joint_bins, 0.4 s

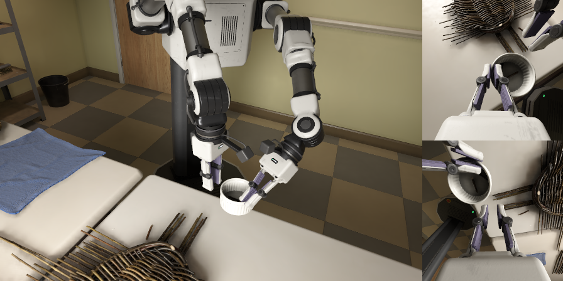R joints 120 -3 75 8 -44 -34, 659 -202 152, 3 6 -100, 52 -86 -4, 18. L joints 97 -21 42 65 -45 -100, 715 -127 117, 17 -72 -67, -97 -23 0, 7. Torso joints 631. Camera 1154 -412 628, -77 31 -56, 35 94 4

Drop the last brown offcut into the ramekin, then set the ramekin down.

123 146 133 110 138 181 48 128 128 128 128 128 128 0 128
